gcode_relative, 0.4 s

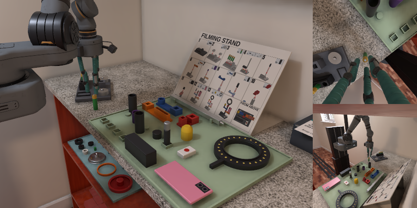R 383 169 970, 0 0 -100, 0 -100 0, 30. Camera -2 -810 1386, 52 74 -43, 82 -57 -1

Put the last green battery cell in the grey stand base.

G91 G1 X-0.6 Y-1.3 Z-18.5
